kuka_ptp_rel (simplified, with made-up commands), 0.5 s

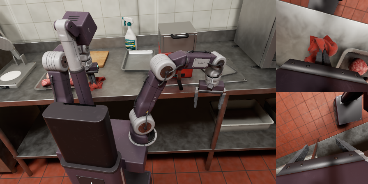R joints 63 15 88 0 77 -63, 223 -508 921, 0 0 -100, 0 100 0, 110. L joints 0 0 108 1 63 10, 381 184 918, 14 -1 -99, -18 98 -3, 3. Torso joints 473. Camera -592 -340 1610, 78 19 -60, 18 -98 -7

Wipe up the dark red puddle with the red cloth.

R: PTP_REL {A1 -0.09, A2 0.13, A3 -0.11, A4 -0.03, A5 0.01, A6 0.09}
L: PTP_REL {A1 -4.27, A2 0.38, A3 -0.24, A4 -0.68, A5 -0.10, A6 4.55}
L: GRIP(5.0)
